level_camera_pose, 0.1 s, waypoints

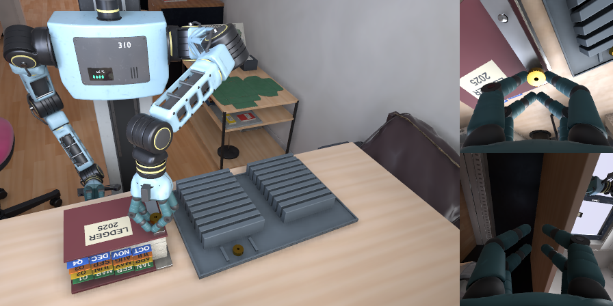R -386 816 772, 38 -13 -91, 8 -98 18, 16, tips 19 -16 131, 19 17 131, -19 16 131, -19 -16 131. L -137 580 515, -2 99 -14, 99 0 -11, 20, tips 19 18 131, 19 -19 131, -19 -6 128, -19 8 128. Base. Camera 1438, 4 59 81, 100 -6 0
R403704443538487409508402518016t500500500i500500500m500500500r500500500 L466645379498599486599500489020t500500500i500500500m500500500r500500500 B500500500

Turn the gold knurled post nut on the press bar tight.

R403704443538487408508402517017 L464645379493599488587500450005t500487495i500519492m500510495r500491496 B500499500
